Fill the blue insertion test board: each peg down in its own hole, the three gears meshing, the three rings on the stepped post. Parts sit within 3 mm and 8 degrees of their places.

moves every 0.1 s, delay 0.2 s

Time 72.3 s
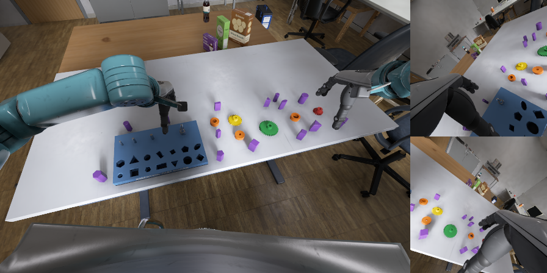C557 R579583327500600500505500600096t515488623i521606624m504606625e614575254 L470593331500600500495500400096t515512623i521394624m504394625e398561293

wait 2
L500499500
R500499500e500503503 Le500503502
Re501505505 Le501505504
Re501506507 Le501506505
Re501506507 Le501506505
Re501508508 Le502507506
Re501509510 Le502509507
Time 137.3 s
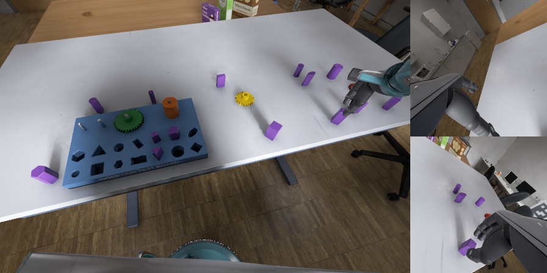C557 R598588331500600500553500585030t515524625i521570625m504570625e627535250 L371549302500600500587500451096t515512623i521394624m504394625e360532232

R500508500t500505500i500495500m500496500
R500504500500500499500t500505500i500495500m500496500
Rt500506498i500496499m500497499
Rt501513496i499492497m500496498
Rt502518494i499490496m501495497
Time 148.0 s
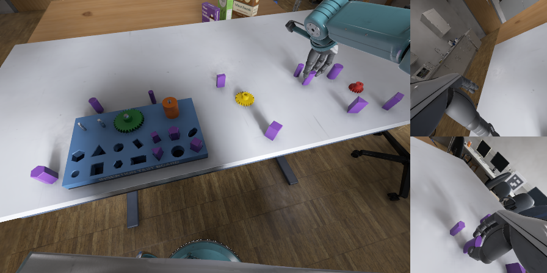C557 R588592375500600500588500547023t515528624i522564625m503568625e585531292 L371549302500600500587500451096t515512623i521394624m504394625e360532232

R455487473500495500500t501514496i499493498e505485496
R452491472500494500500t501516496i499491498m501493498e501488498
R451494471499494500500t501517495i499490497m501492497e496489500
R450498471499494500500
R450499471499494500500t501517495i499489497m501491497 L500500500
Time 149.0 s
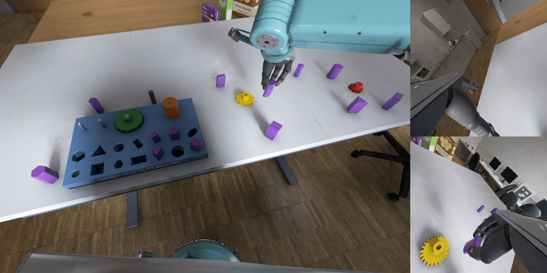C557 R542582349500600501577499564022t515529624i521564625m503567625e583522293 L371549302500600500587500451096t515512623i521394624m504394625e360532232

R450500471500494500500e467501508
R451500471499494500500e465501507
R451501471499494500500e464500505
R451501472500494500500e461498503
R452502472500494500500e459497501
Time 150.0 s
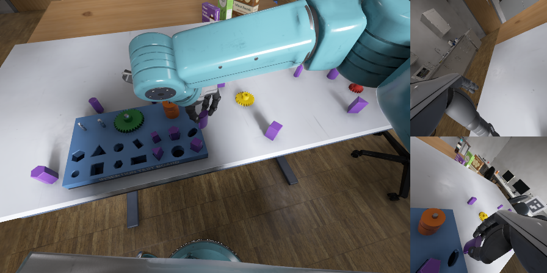C557 R493583320501600500562500578022t514528624i521564625m503567625e548522297 L371549302500600500587500451096t515512623i521394624m504394625e360532232

hold
hold
hold
hold
R500502501500499499500
R500503501500499498500e497506500
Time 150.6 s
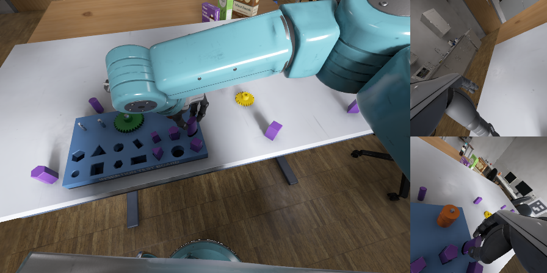C557 R487584317500600500560500580022t514528624i521564625m503567625e543523297 L371549302500600500587500451096t515512623i521394624m504394625e360532232

R500503501500499498500e499510501
R501503501e500510501
R501504500e501508501
R500505500
R500506500
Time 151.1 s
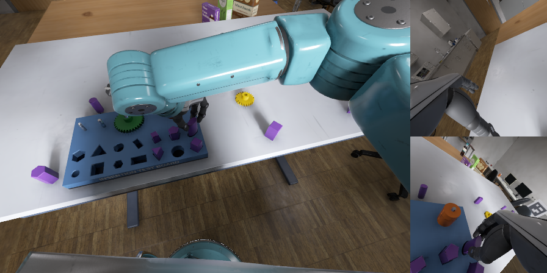C557 R487586317502600500559499580022t514528624i521564625m503567625e543526297 L371549302500600500587500451096t515512623i521394624m504394625e360532232

R500506500
R500506500
R500506500
R500506501
R500506500
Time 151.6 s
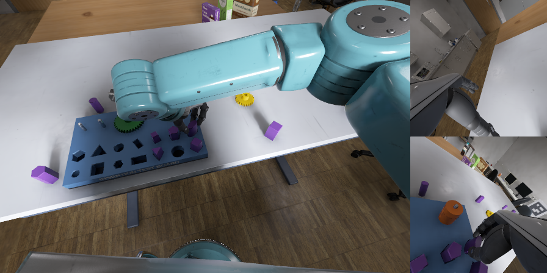C557 R487589317502600500559499581022t514528624i521564625m503567625e543529297 L371549302500600500587500451096t515512623i521394624m504394625e360532232

R501506500
R501506500e499508500
Re500507500
Rt502517495i499492498
hold
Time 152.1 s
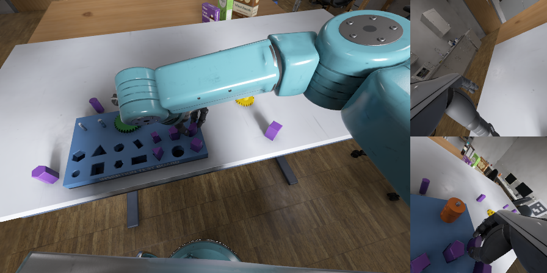C557 R487591317502600500559499580022t514528624i521563625m503567625e543531297 L371549302500600500587500451096t515512623i521394624m504394625e360532232

hold
R501502500t501509498i500496499m501496499 L508500508500502500500t500495501i500505501m500506500
Rt499500500i500500499m500499500 L516500517500505500500t500489501i500511501m500511500
R501501500500500500500t500499500i500501500m500501500 L526500528500508500500t500489501i500512501m500512500
R500500500t500499500i500502500m500502500 L532500535500509500500t500487500i500512500m500512500
R500499500t500499500i500502500m500503500 L536500539500510500500t500488500i500511500m500512500
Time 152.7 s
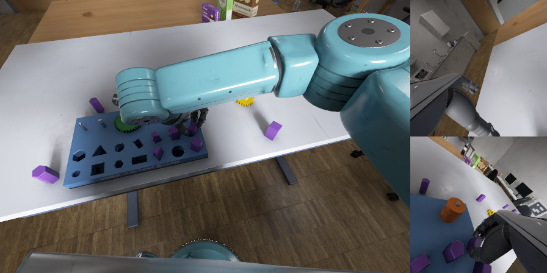C557 R487591317502600500559499581023t514527624i522564625m504567625e543532297 L374549305500600500585500448091t515507624i521401626m504400625e361531235

R500497500t500498500i500503500m500503500 L537501539500511500500t500488500i500511500m500512500
R502489500t500497500i499504500m500503500 L537504538500511500500t500488500i500511500m500512500
R506479501 L536509538500511500500t500489500i500511500m500512500e513492535
R515466504i500503500m500501500 L533518536501510500500t500490500i500512500m500512500
R525458506t501499500e527468500 L530526532501509500500t500491500i500506500m500505500
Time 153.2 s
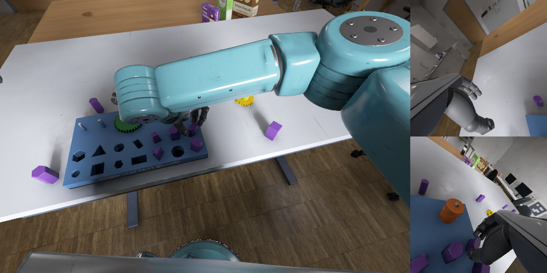C557 R487590317502600500559499580029t514525624i522567625m503571625e543531297 L391549322500600500576500435058t515490624i521417626m504417625e366527256

R536459509500499500500i500502501m501500500e535456496 L526536527500508500500t500498500i500505500m500504500
R543465511e543450490 L522542523500507500500t500497500m500502500
R549473512500499500500t500499500e548460487 L517546518501506499500t500497499i500504499m500503499
R553480512e552470484 L513546514501504499500t500498500i500501500m500501500
R555488513499499500500e551479482 L508541509501502500500i500499500
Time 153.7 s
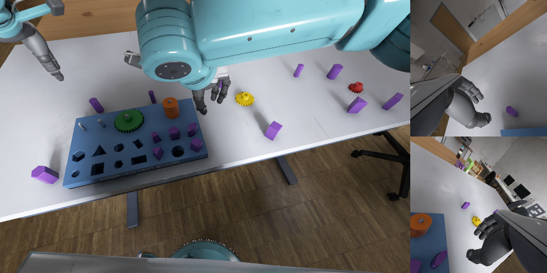C557 R502570321502600501559498581034t515522624i521572625m504572625e558513296 L407565340499600499563500422032t515478625i521431626m504430625e372528270

R556493514e552489481 L504533504501501500500
R556498513500499500500e553501481 L501525501
R556500514500498500500e550505479 L500518501
R557500513 L500510500
R555500513500499500500
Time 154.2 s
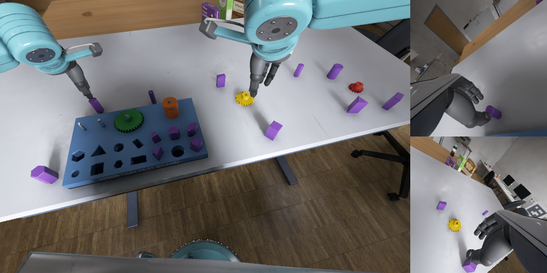C557 R531564327501600500557499582035t515522624i521572626m504572625e585504286 L412584344500600500560500420030t515476625i521431625m504431625e374534272

R549500512 L500500500500501500500
R542500510500499501500
R530500507 L500500500500500500500
R518500505
R508500502
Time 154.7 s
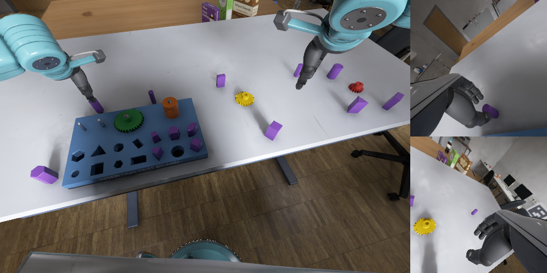C557 R557564333500600500555500584035t515522624i521572626m504572625e606509274 L412586344500600500559500419030t515476625i521431625m504431625e374535272

hold
hold
hold
L500506499
L500511498t500497500i500503500m500503500
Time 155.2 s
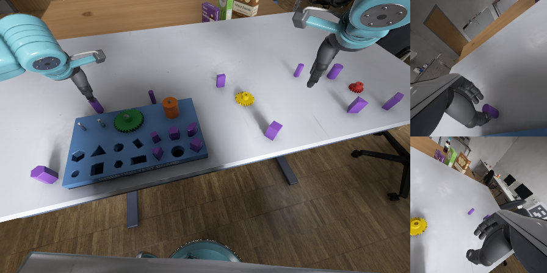C557 R563564334500600500555500584035t515522624i521572626m504572625e609510272 L412586344500600500559500419030t515476625i521431625m504431625e374535272

L500514499t500495500i500505500m500505500
L500514500t500495500i500505500m500505500
L500510500t500495500i500506500m500505500
Lt500495500i500505500m500505500
L500501500t500498499i500502499m500501499
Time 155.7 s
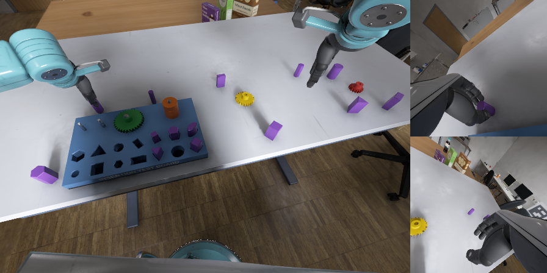C557 R562564334500600500555500584035t515522624i521572626m504572625e609510272 L412592344500600500559500419021t516471625i521435626m504436625e374537272

Lt500490497i500506498m500502499
Lt501483494i499510496m500504497
Lt502481494i499512496m500506498
Lt502481494i499512496m500507498
L500494499t502482494
L502484497
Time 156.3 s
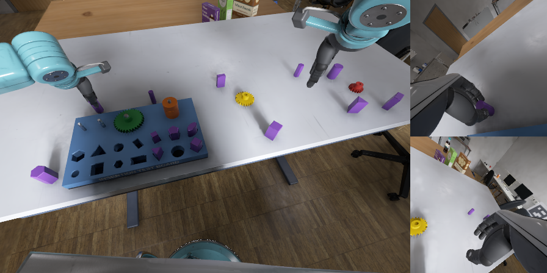C557 R562564334500600500555500584035t515522624i521572626m504572625e609510272 L412592344500600500559500419016t515469624i521438625m504437625e374537272

L507473491501497500500e500488500
R500500500 L514465482501494500500
L521465472500492500500
L526473465499490500500
L530483460499488500500
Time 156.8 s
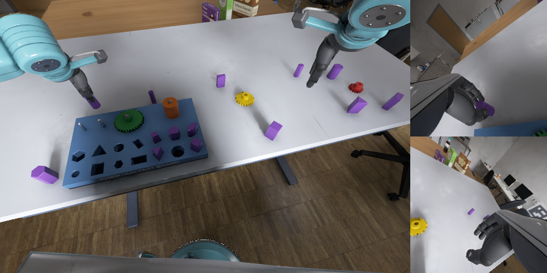C557 R562564335500600500555500584035t515522624i521572626m504572625e609510272 L415583340500600501563501422016t515469624i521438625m504438625e374533272

L533492457500487500500e517487520
L533501457500487500500e521478522
L532508457499488501500e526476525
L528514462499489501500e529479525
L522519470499491500500e527484521
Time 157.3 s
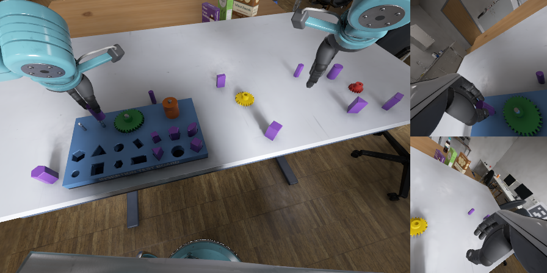C557 R562564335500600500555500584035t515522624i521572626m504572625e609510272 L430575319500600502577501436016t515469624i521438625m504438625e380527280

L515519480499493500500e521489516
L508516488e514495510
L503510495e506498504
L501504499
hold
